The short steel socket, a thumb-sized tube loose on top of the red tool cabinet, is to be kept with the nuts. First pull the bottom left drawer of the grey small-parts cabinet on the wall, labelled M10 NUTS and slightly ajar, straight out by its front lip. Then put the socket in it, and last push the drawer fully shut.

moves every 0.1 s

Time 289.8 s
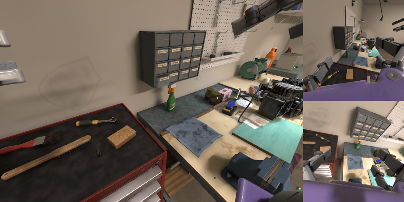C530 R551499315471550582592489539128e629527272 L436515311568507573572474436128e401592245

hold
R497501502499499501500
R492501506497497502500
R484503514494495504500
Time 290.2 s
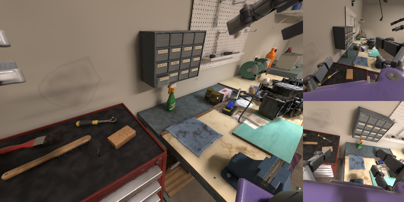C530 R548500318468552579590492542128e629526273 L436515311568507573572474436128e401592245

R476507523490492507500
R470510532487491511500
R466513540485491515500e497499512
R467517545485493519500e498503509
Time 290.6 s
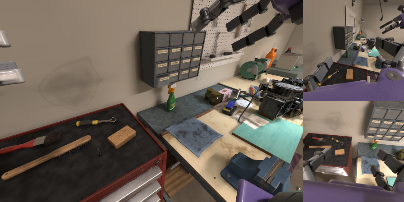C530 R534505333448559562583519552128e627525278 L436515311568507573572474436128e401592245

R471520548486497521488e499503504
R477523549488500521500e500503501
R481525549490502522473e501504499
R486528548491505523500e501505498
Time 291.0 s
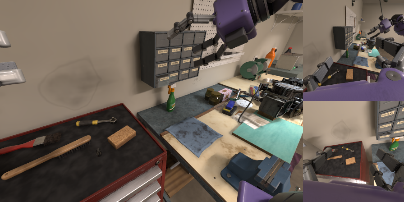C530 R524516355430550551571554545117e627526280 L436515311568507573572474436128e401592245

R490531548491508523462e501505499
R493534547492509523500e500504501
R496538546493510524478e500503502
R500540543493512524500e499501504
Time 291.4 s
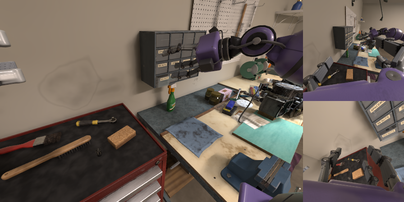C530 R521529373423532554554578531078e627527281 L436515311568507573572474436128e401592245

R504541541493514524470e497498508
R508540539494514522500
R511538536494514521481
R513538536494514519500
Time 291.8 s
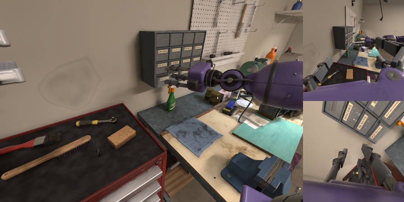C530 R524548392429510569525596511040e624526287 L436515311568507573572474436128e400592245

R515538538495515518500
R514537536495514516500e478484536
R510535531495512513500e474484538
R505529523496509509500e476489532
